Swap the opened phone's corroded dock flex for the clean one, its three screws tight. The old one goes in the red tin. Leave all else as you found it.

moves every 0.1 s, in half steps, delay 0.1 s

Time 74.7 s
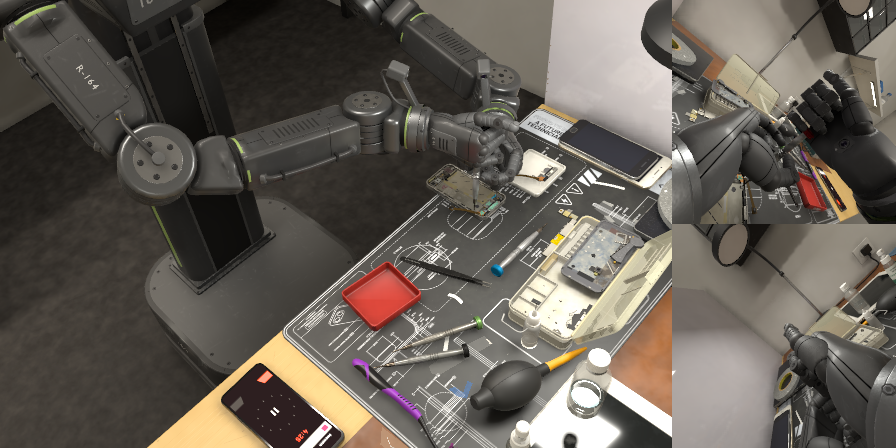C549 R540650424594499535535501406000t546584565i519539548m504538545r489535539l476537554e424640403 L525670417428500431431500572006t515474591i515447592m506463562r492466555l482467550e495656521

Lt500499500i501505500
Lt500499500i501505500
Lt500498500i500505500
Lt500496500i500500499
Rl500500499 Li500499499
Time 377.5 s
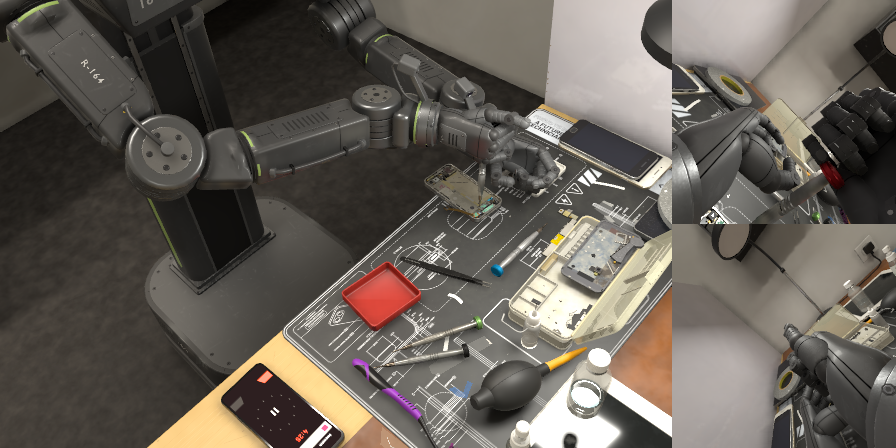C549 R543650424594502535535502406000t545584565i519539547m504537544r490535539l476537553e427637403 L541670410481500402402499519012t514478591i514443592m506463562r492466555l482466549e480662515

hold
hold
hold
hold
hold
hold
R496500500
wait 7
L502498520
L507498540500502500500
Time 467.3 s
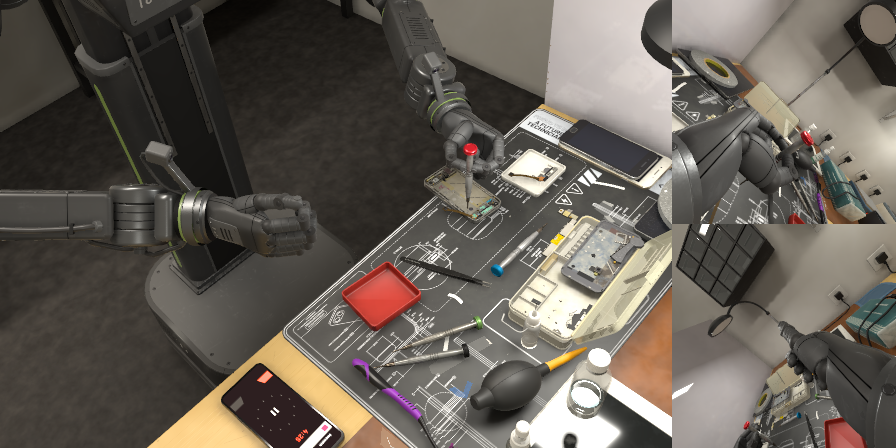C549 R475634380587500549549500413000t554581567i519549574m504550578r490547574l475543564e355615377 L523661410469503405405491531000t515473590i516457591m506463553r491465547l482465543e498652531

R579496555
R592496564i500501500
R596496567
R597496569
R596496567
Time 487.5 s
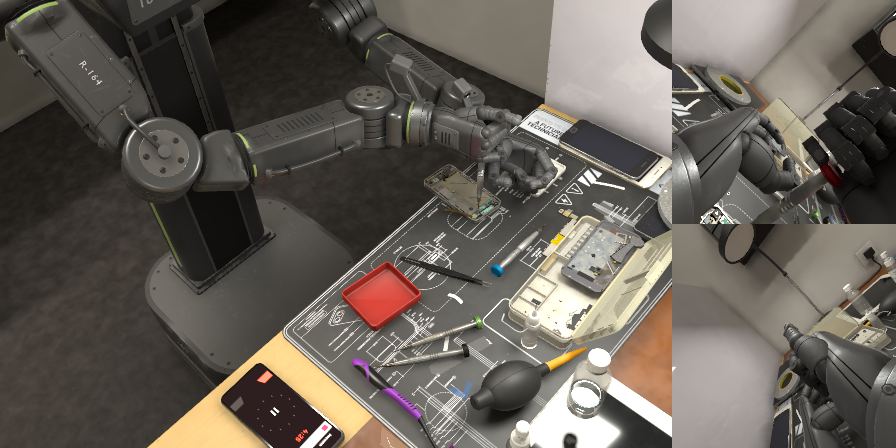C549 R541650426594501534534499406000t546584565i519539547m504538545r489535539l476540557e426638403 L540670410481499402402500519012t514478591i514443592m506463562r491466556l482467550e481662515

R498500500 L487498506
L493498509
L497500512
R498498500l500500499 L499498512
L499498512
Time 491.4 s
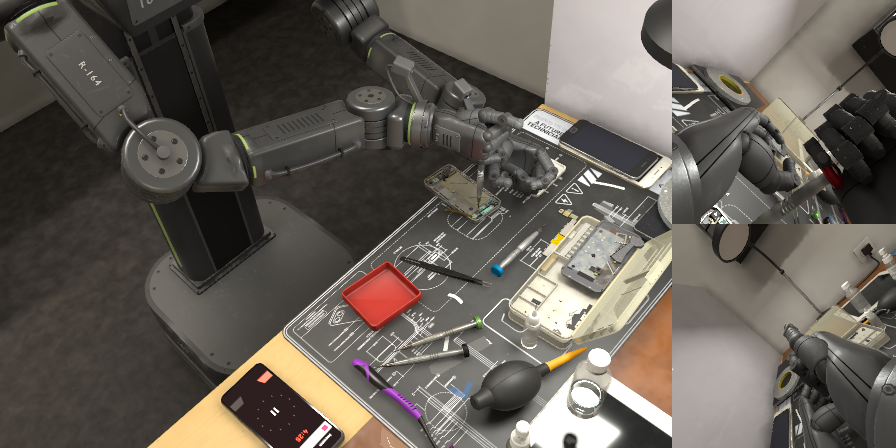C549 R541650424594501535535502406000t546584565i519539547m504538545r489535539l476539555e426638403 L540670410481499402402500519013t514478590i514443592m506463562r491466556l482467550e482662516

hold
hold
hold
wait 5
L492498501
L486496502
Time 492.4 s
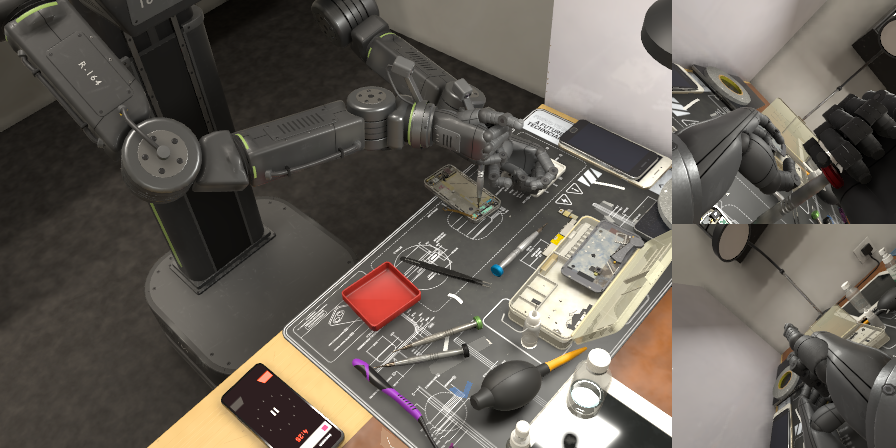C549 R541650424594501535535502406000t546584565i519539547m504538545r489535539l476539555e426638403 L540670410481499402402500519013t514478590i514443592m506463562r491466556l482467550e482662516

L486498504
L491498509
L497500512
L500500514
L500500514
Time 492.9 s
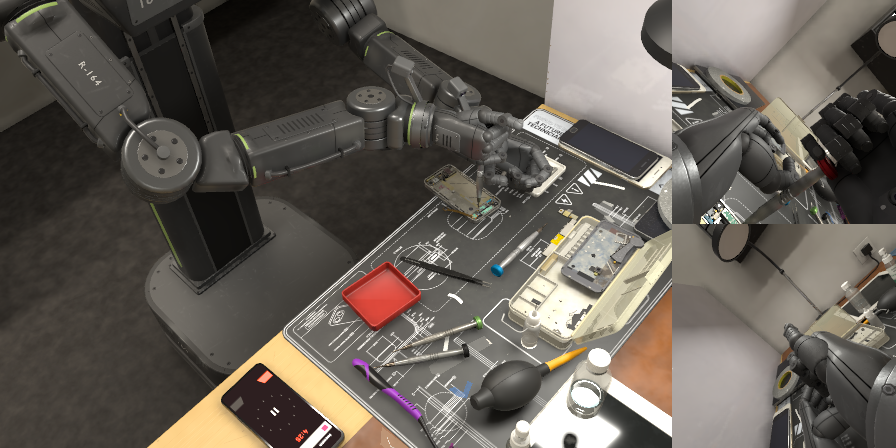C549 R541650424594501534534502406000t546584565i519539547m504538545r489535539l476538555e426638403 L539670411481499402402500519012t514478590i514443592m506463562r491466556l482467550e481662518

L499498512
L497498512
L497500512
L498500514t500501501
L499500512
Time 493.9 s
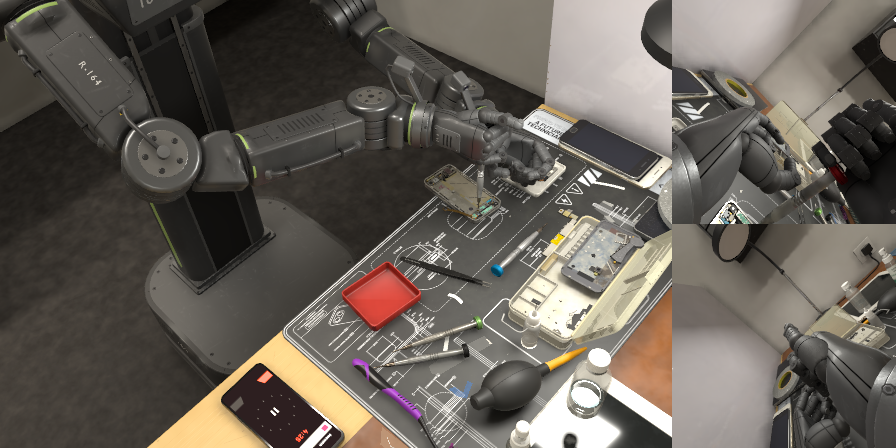C549 R541650424594501535534502406000t546584565i519539547m504538545r489535539l476538555e426638403 L540670414481499402402500519012t515478591i514443592m506463562r491466556l482467550e481662520

L497496470
L496498480
hold
hold
hold
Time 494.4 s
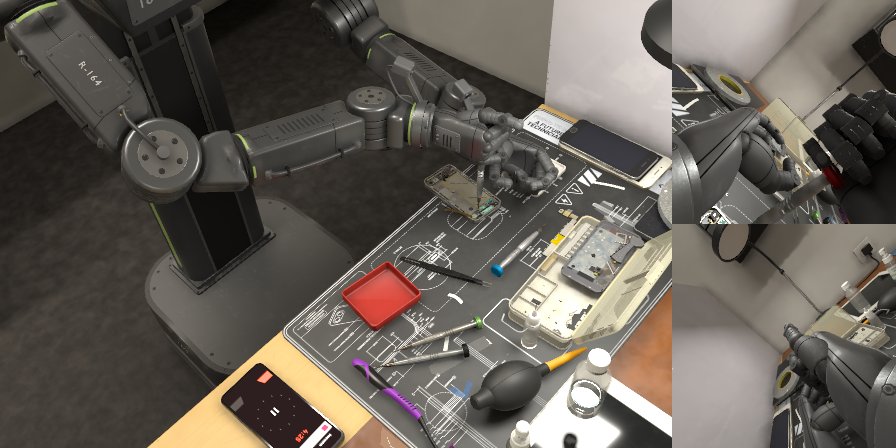C549 R541650424594501535535502406000t546584565i519539547m504538545r489535539l476538555e426638403 L540670409481499402402500519012t514478590i514443592m506463562r491466556l482467550e481662515

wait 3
L502498520
L506496538500502500500
L507496547500514500500
L503496544500530500500
L490498535500542500500
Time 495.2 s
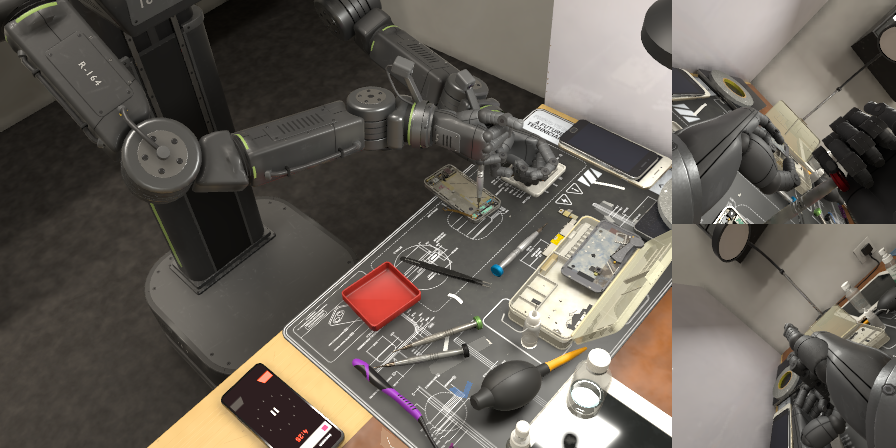C549 R541650424594501535535502406000t546584565i519539547m504538545r489535539l476538555e426638403 L541669415477499403403500523012t514478590i514443592m506463562r491466556l482467550e483661520

L475498529500548500500
L460498523500548500500
L452500520500548500500
L453498507500550500500
L460498499500548500500
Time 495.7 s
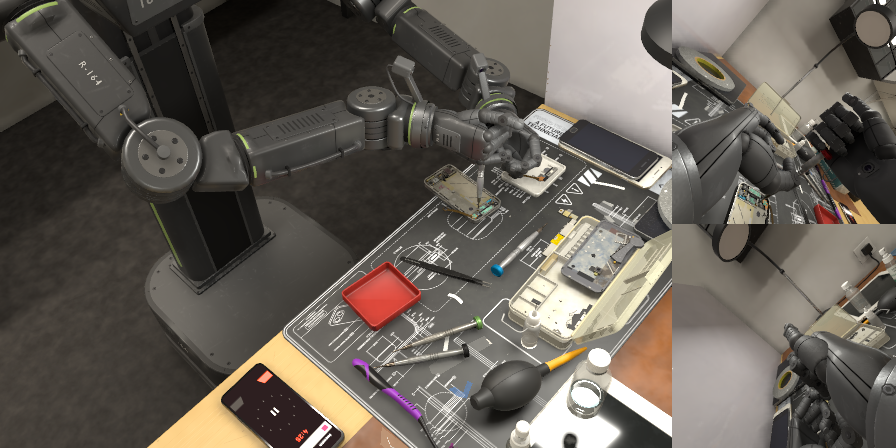C549 R541650424594501535535502406000t546584565i519539547m504538545r489535539l476538555e426638403 L534669421446499416416500554012t514478590i514443592m506463562r491466556l482467550e492657527

L468498488500538500500
L476498483502526500500
L482498482502514498500
L486498487
L491498493
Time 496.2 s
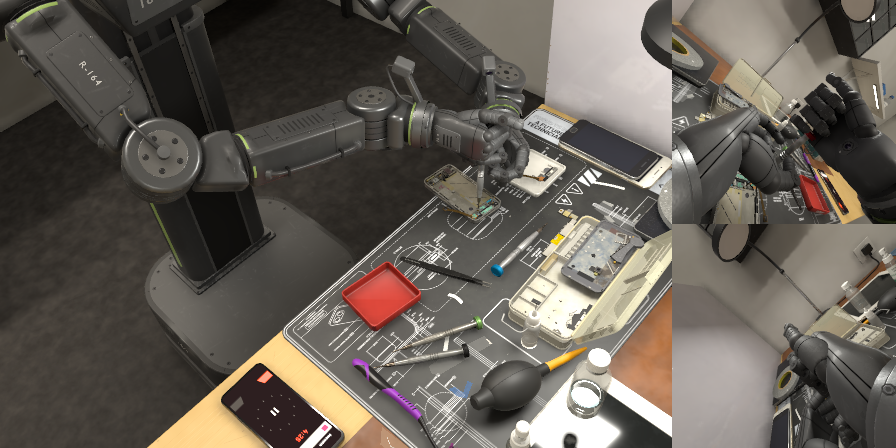C549 R541650424594501535535502406000t546584565i519539547m504538545r489535539l476538555e426638403 L528670418429500430430500571012t514478590i514443592m506463562r491466556l482467550e498654523

hold
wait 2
Lt501495500i501505500
hold
Li501505500
Lt500498500i500505500
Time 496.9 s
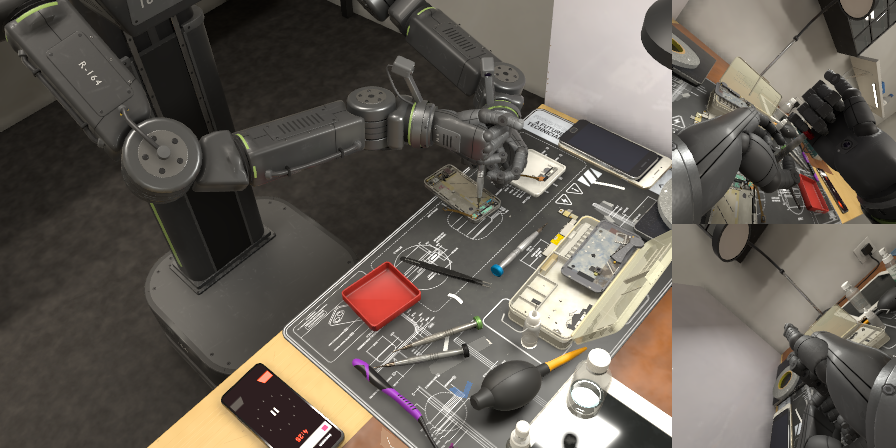C549 R541650424594501535535502406000t546584565i519539547m504538545r489535539l476538555e426638403 L527669418428500430430500572008t515475590i515446592m506463562r491466556l482467550e498654522

Li500505500
Lt500499500i501505500
Lt500498500i501505500
Lt500497500i500501500
Lt500496500
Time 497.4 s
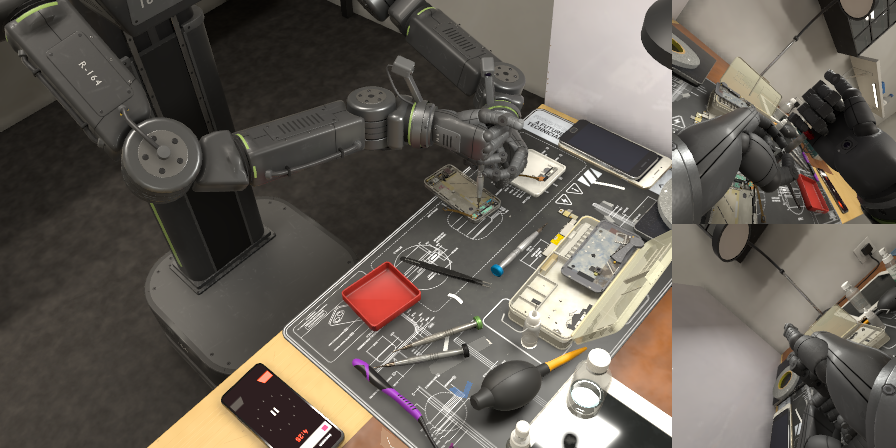C549 R541650424594501535535502406000t546584565i519539547m504538545r489535539l476538555e426638403 L527670418428500430430500572002t515472590i516452592m506463562r491466556l482467550e498654522

Lt500496500
Lt500500499i500502499
Lt500498498i501505497r500500499l500500499
Lt500496497i501508496m500500497r500500497l500500498
Lt501494497i502508496
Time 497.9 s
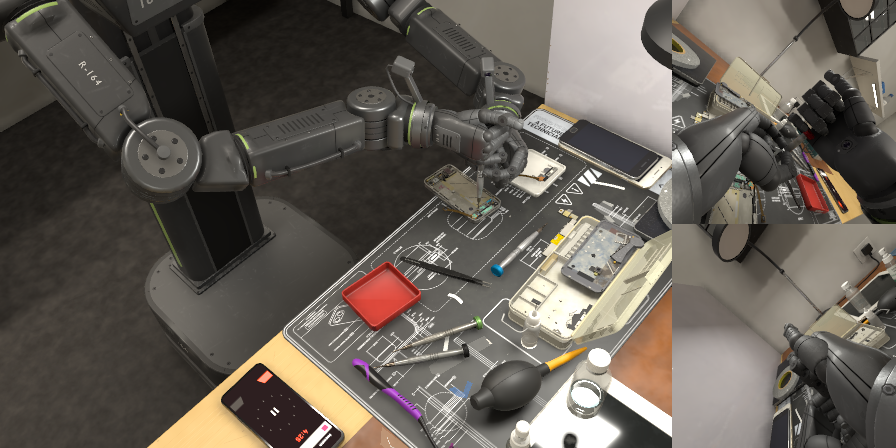C549 R541650424594501535535502406000t546584565i519539547m504538545r489535539l476538555e426638403 L527669418428500430430500572000t515470590i515453592m506463562r491466555l482467550e498654522

Ll501500498
L496500500m500500497r500500498l501500498
Lr500500498
Lm500500497r500500498l500500498
hold
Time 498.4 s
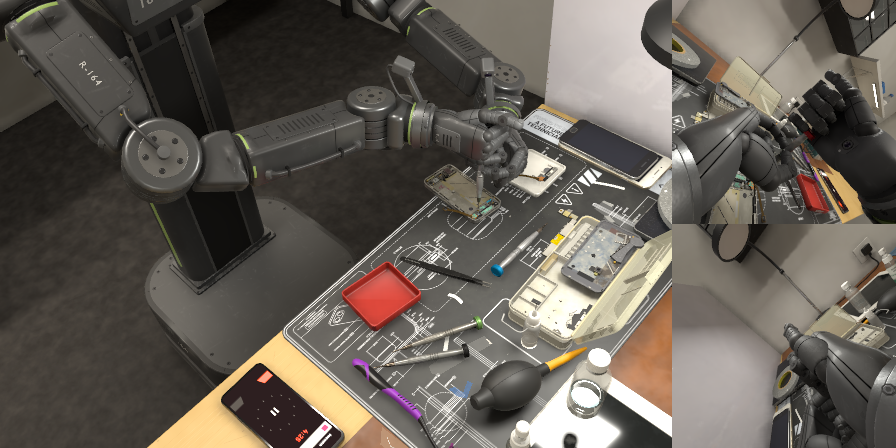C549 R541650424594501534534502406000t546584565i519539547m504538545r489535539l476538555e426638403 L527670418428500430430500572000t515470590i517454592m506463557r492466552l483467547e498654522

Lm500500498r500500498l500500498
hold
Lm500500498r500500498l500499498
L496500498
hold
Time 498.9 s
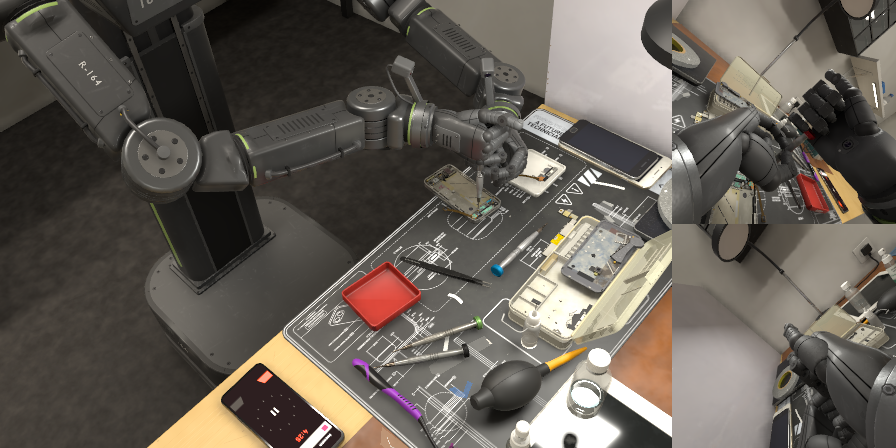C549 R541650424594501534534502406000t546584565i519539547m504538545r489535539l476538555e426638403 L527670418428500430430500572000t515470590i517454592m506463555r492466550l482467545e498654522

Lm500499498r500499499l500499499
hold
L496500500
hold
Lr500499499
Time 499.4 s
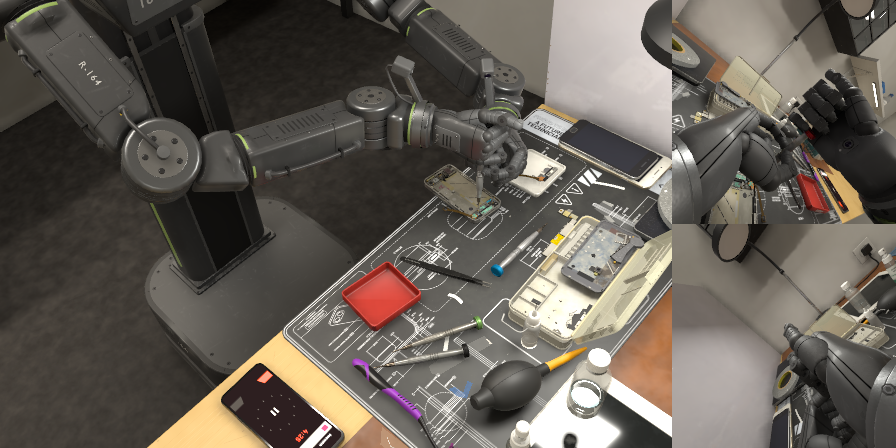C549 R541650424594501534534502406000t546584565i519539547m504538545r489535539l476538555e426638403 L527670418428500430430500572000t515470590i517454592m506462552r492465548l482465543e498654522

Rl500500499
hold
hold
hold
hold
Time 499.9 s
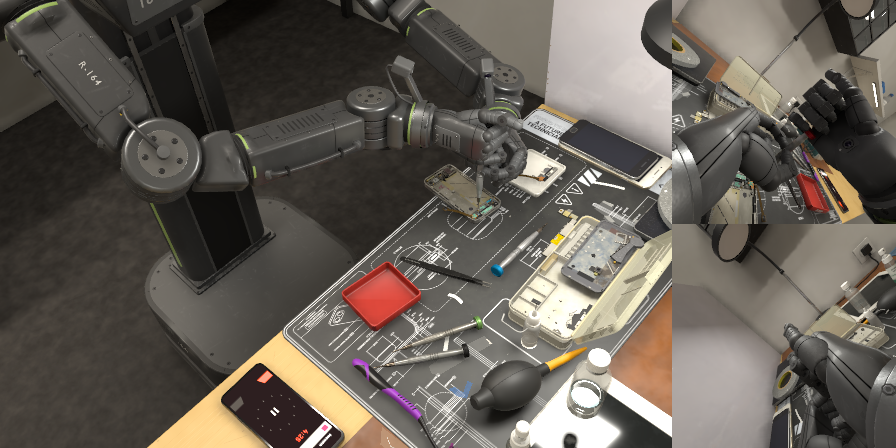C549 R541650424594501534534502406000t546584565i519539547m504538545r489535539l476538555e426638403 L527670418428500430430500572000t516470590i517454592m506462552r492465547l482465543e498654522

hold
hold
hold
hold
hold
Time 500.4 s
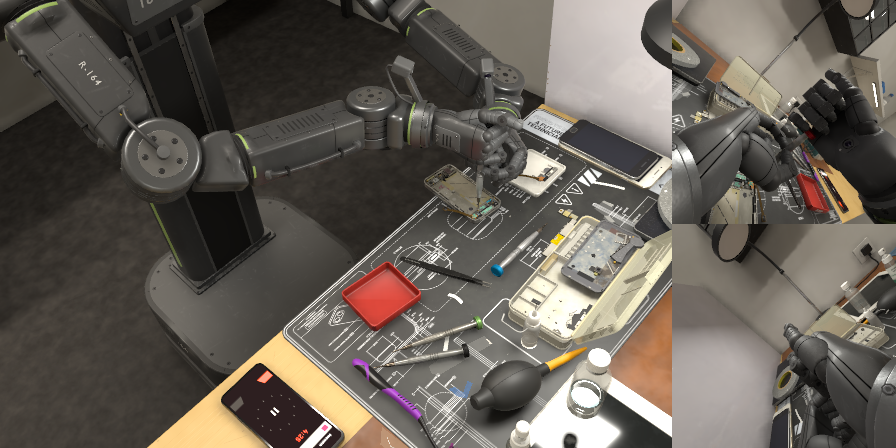C549 R541650424594501534534502406000t546584565i519539547m504538545r489535539l476538555e426638403 L527670418428500430430500572000t516470590i517454592m506462552r492465547l482465543e498654522

hold
hold
hold
L496500500500486500500e489506511
L496500500498472500500
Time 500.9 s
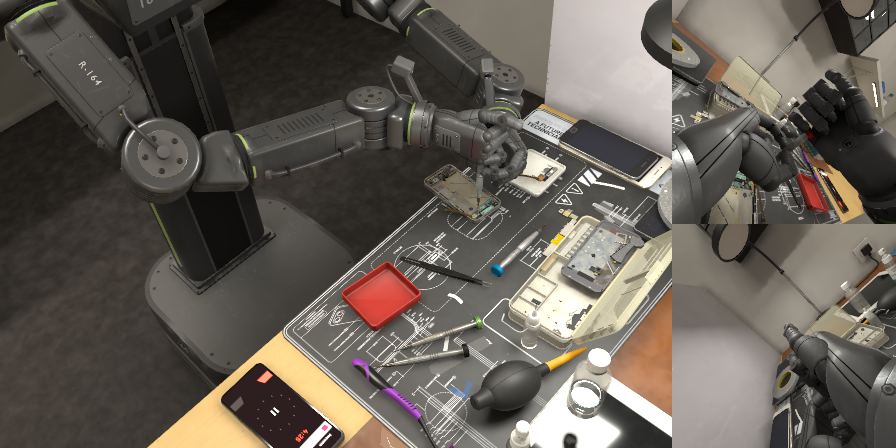C549 R541650424594501534534502406000t546584565i519539547m504538545r489535539l476538555e426638403 L527670418428500430430500572000t516470590i517454592m506462552r492465547l482465543e498654522

L496500500498460500500
L496500500500456500500
L496500500500456500500
L496500500500456500500
L496500500498456500500
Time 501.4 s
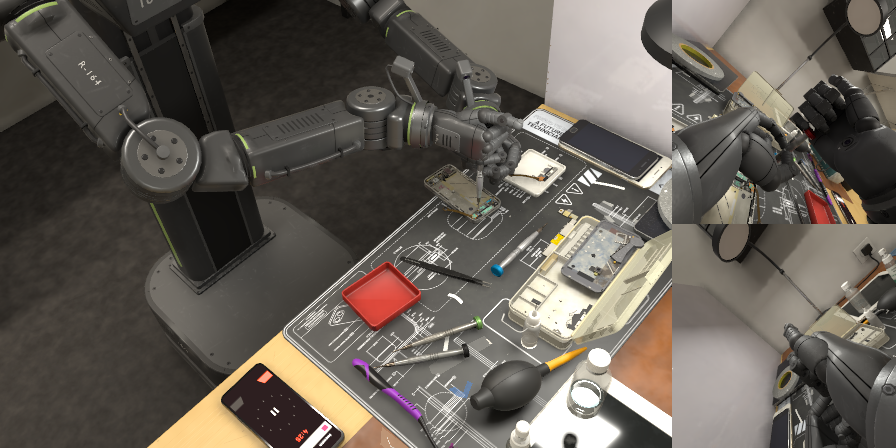C549 R541650424594501535535502406000t546584565i519539547m504538545r489535539l476538555e426638403 L528670417448500415415500552000t516470590i517455591m506462552r492465547l482465543e489658527

L496500500500454500500
L496500500500454500500
L496500500500454500500
L496498500498456500500
L496498500498456500500
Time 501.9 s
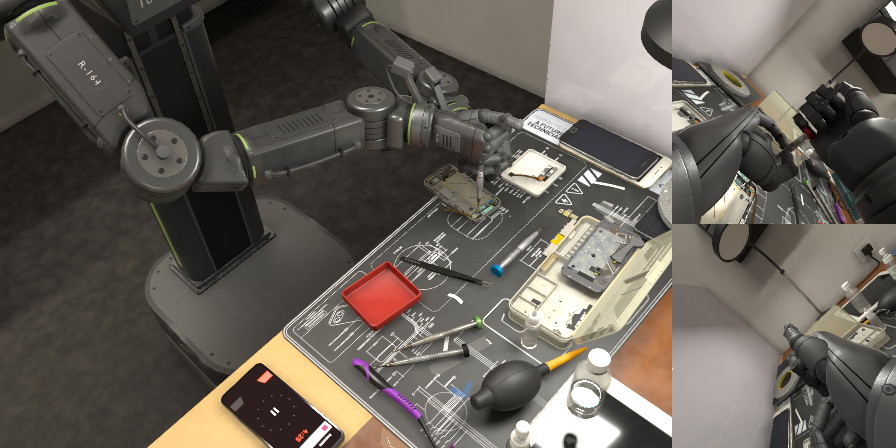C549 R541650424594501535535502406000t546584565i519539547m504538545r489535539l476538555e426638403 L528670417478500402402500522000t516470590i517455591m506462552r492465547l482465543e474663526

L498498500498454500500t501493497r499499499
L498500500500456502500
L498500500500468502500
hold
hold
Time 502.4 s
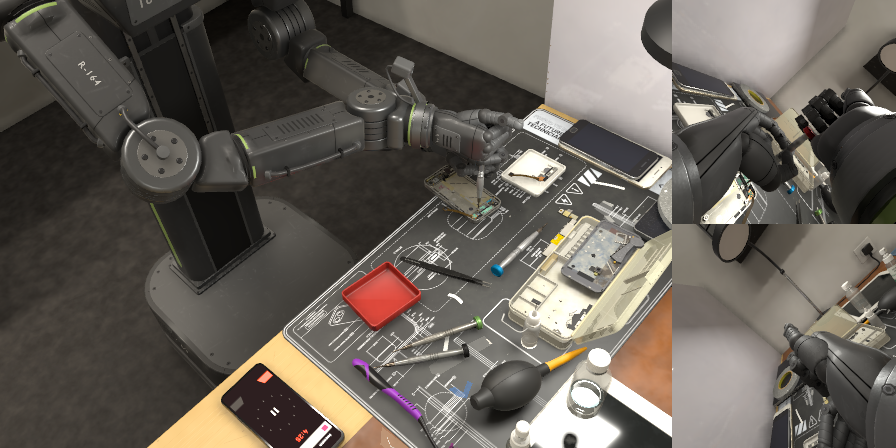C549 R541650424594501535535502406000t546584565i519539547m504538545r489535539l476538555e426638403 L529670417508500400400500492000t516470590i517455591m506462552r491464547l482465543e451664513

L500498502
hold
hold
hold
hold
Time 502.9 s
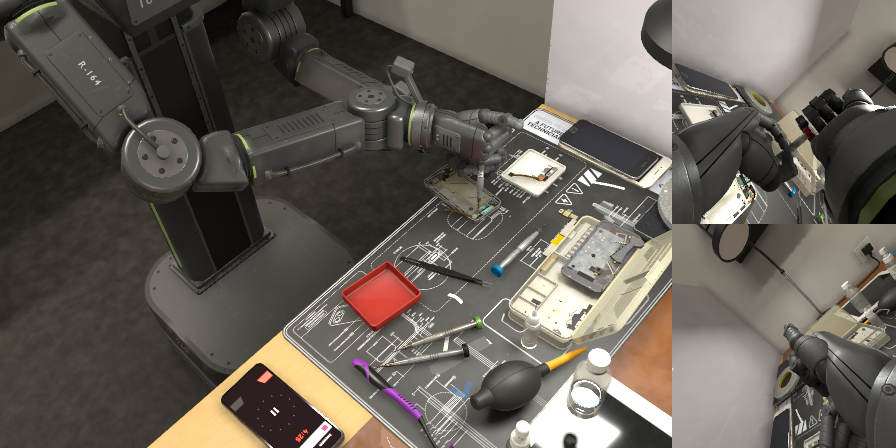C549 R541650424594501535535502406000t546584565i519539547m504538545r489535539l476538555e426638403 L529670417511500401401500489000t516470590i517455591m506462552r491464547l482465543e449664510

hold
hold
hold
hold
hold
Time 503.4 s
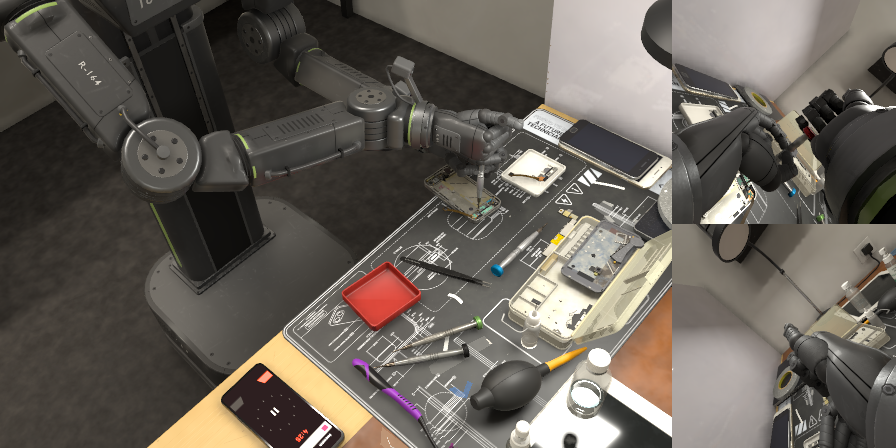C549 R541650424594501535535502406000t546584565i519539547m504538545r489535539l476538555e426638403 L529670417511499401401500489000t516470590i517455591m506462552r491464547l482465543e449664510

hold
Li499505498
hold
hold
hold
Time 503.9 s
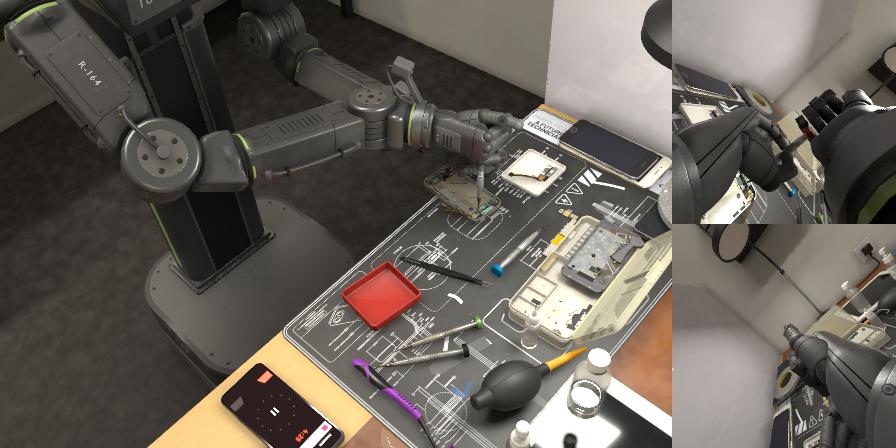C549 R541650424594501535535502406000t546584565i519539547m504538545r489535539l476538555e426638403 L529670417511499401401500489000t516470590i516455592m506462552r491464547l482465543e449664510

hold
Lt501495498i501503498
Lt500499500i500501500
Lt500501500i500499500
Lt500502500i500498500
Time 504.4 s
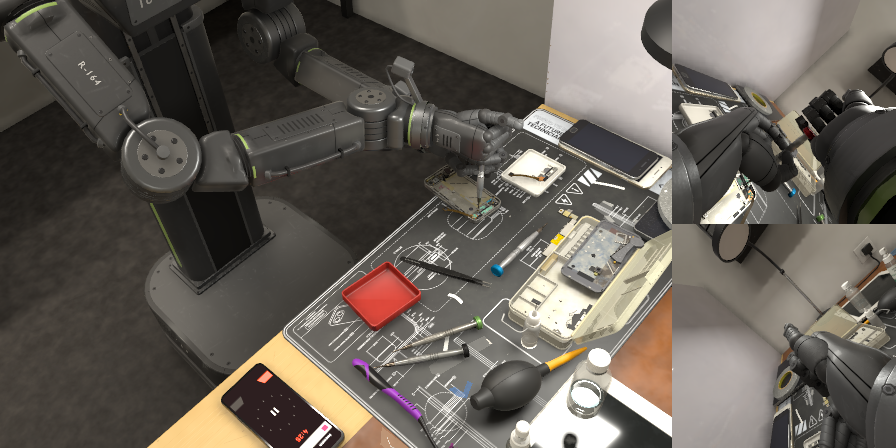C549 R541650424594501535535502406000t546584565i519539547m504538545r489535539l476538555e426638403 L529670418511499401401500489000t516470590i516455592m506462552r491464547l482465543e449664510

Lt500502500i500498500
Lt500502500i499497500
Lt500507501i499492500m500501502r500500501l500500501
L498498500t499509500i499491499m500501505r501503503l500501503
Lt499506500r500501504
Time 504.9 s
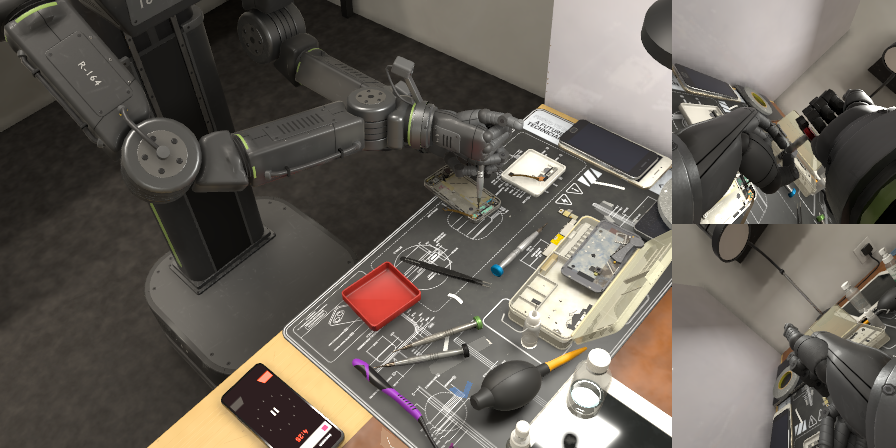C549 R541650424594501535535502406000t546584565i519539547m504538545r489535539l476538555e426638403 L529670417511499401401500489005t516474591i515450592m506462552r491464547l482465543e449664510

Lt499501500m500500505r500502504l501502504
Lt499498500m500500505r500500506l500500503
Lm500500505
L498498500500504498500l500500501
L500496500500516498500l501500501
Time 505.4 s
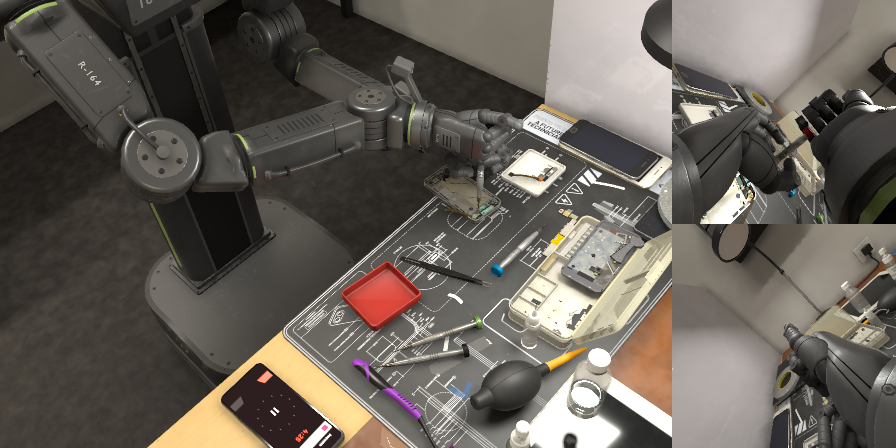C549 R541650424594501535535502406000t546584565i519539547m504538545r489535539l476538555e426638403 L529670417511499401401500489013t514479591i514443591m506463561r492466554l481466548e449664510

L500496502500530500500l501501502
L500498504500540500500
L500500504500544500500
L500500502500546500500
L500498500502544500500e608476544
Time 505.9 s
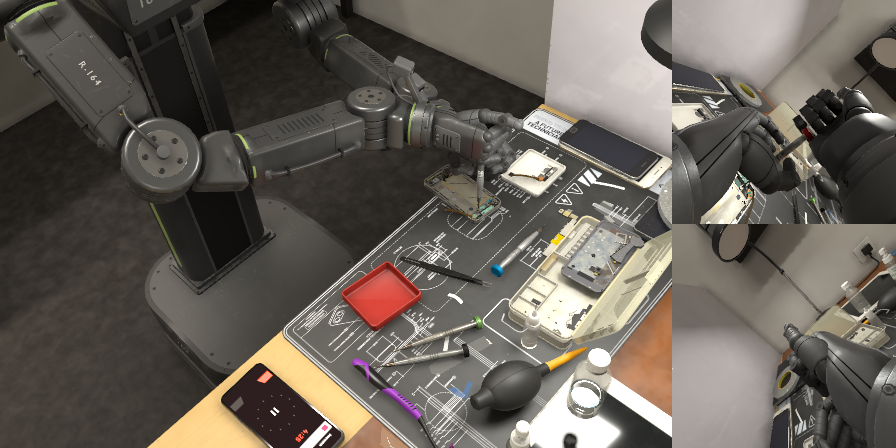C549 R541650424594501535535502406000t546584565i519539547m504538545r489535539l476538555e426638403 L528669417491499400400500509012t514478591i514443591m506463562r492466555l482467550e465664522

L500500500502544500500
L500500502502544500500
L500500502500546500500
L500498500500546500500
L500498500500544500500
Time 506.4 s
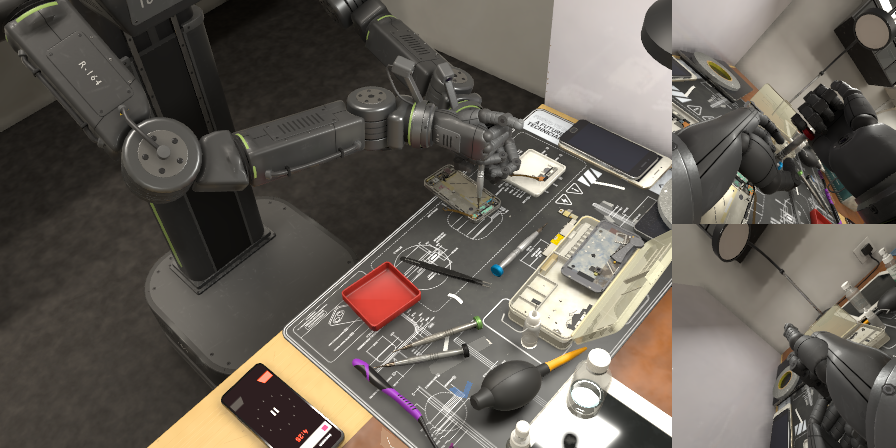C549 R541650424594501535535502406000t546584565i519539547m504538545r489535539l476538555e426638403 L528670417459499409409500541012t514478591i514443591m506463562r492466555l482467550e484660528

L500498500502544500500
L500498500502544500500
L500498500500540500500
L500498500500526498500
hold
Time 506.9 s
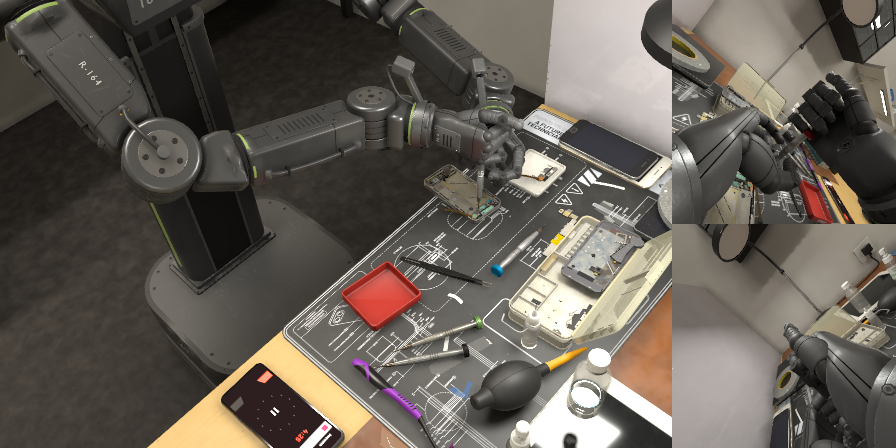C549 R541650424594501535534502406000t546584565i519539547m504538545r489535539l476538555e426638403 L527670418432499426426500568012t514478591i514443591m506463562r492466555l482467550e496655524

hold
L496498500500502500500
hold
hold
L498498500
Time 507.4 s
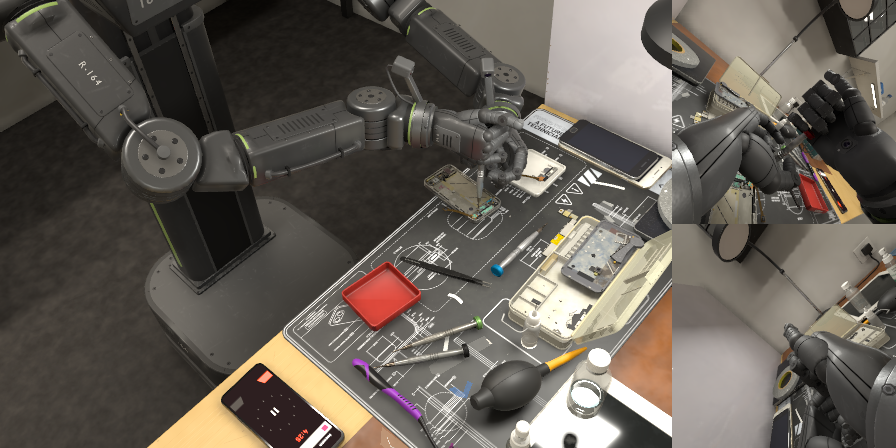C549 R541650424594501535535502406000t546584565i519539547m504538545r489535539l476538555e426638403 L527670418428499430430500572012t514478591i514443591m506463562r492466555l482467550e498654522

hold
Lt500499500
Lt500495500i500504501
hold
Li500505500
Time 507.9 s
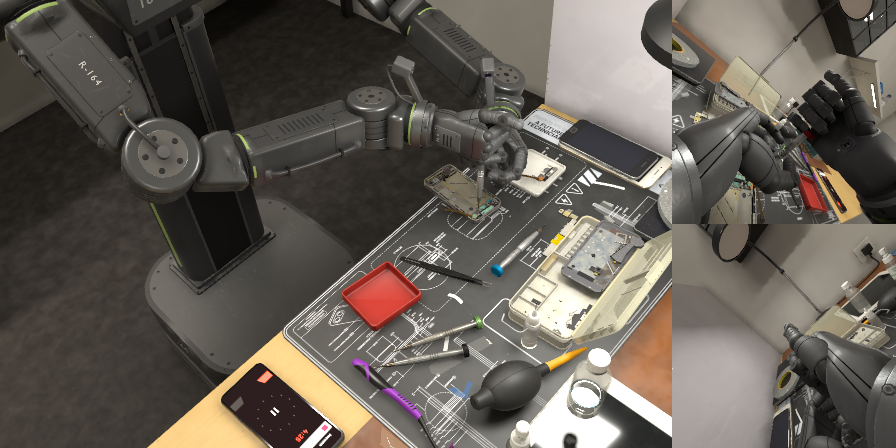C549 R541650424594501535535502406000t546584565i519539547m504538545r489535539l476538555e426638403 L527669418428499430430500572011t514477591i514444591m506463562r492466555l482467550e498654522

Li501505500
Li501505500
Lt500499500i500505500
Lt500498500i500505500
Lt500497500i500505500
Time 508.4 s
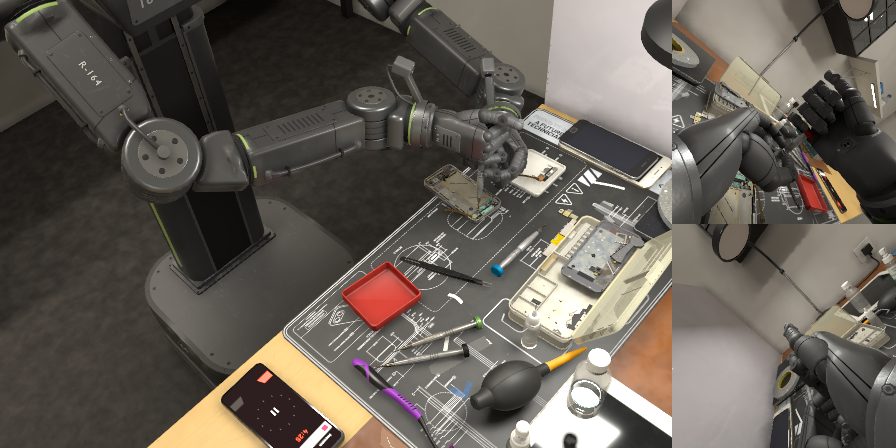C549 R541650424594501535535502406000t546584565i519539547m504538545r489535539l476538555e426638403 L527670418428499430430500572003t514473591i515451592m506463562r492466555l482467550e498654522

Lt500496500i500500499
Lt500496500
Lt501500499i501503498
Lt501498498i501507498m500500499r500500499l500500499
Lt501496497i502509497m500500497r500500497l500500498
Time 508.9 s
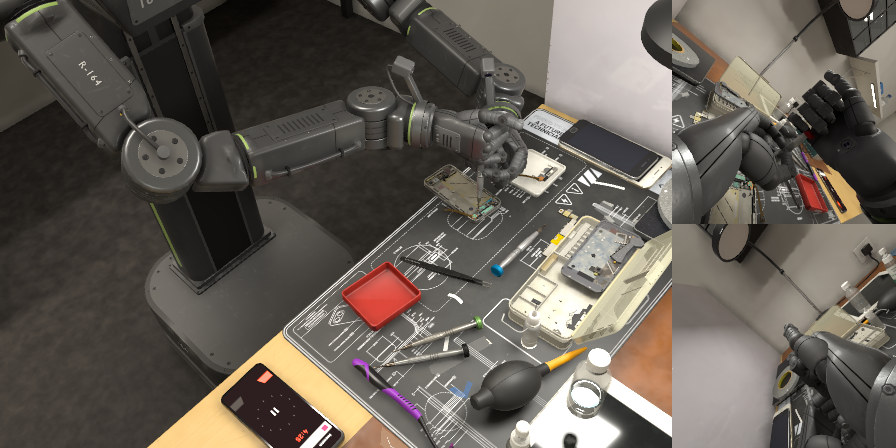C549 R541650424594501534534502406000t546584565i519539547m504538545r489535539l476538555e426638403 L527670418428499430430500572000t514470591i515452592m506463562r492466555l482467550e498654522

Lt500494497i501508496l501500498
Li501508496m500500497l501500498
Lm500500497r500500498l501499498
L496500500t501494497r500500498
Lm500500497r500500498l500500498
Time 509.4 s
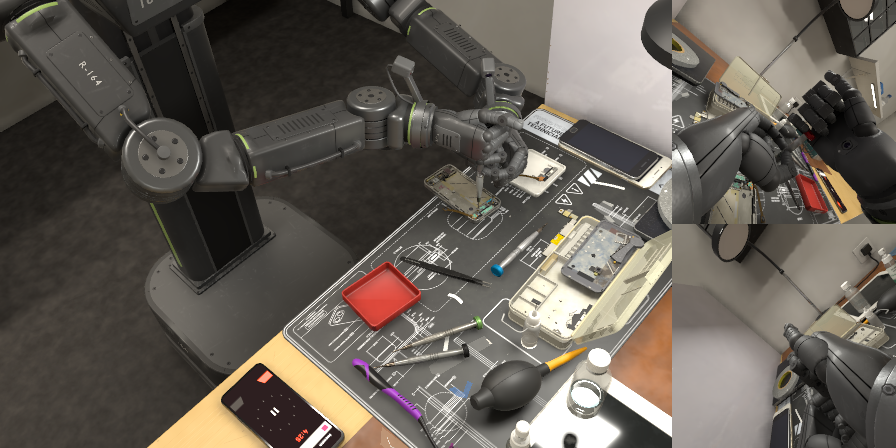C549 R541650424594501534534502406000t546584565i519539547m504538545r489535539l476538555e426638403 L527669418428499430430500572000t514470590i516455592m506463558r492466552l483467547e498654522

Lr500500498l500500498
hold
Lm500500498r500500498l500500498
hold
L496500498
